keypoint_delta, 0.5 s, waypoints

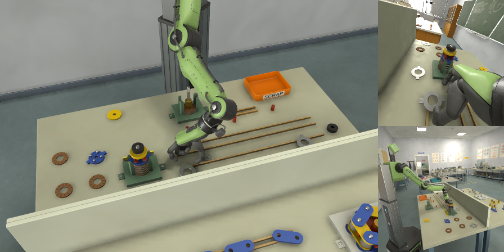R -19 900 703, -4 96 -28, -99 0 11, 37, tips 15 11 113, 15 82 114, 6 44 74, -10 40 66. Base. Camera 1749, -1 72 69, 100 1 0

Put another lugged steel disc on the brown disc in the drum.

R487530484522500521535499477t500501500i500500500m500500500r500500500 B500500500
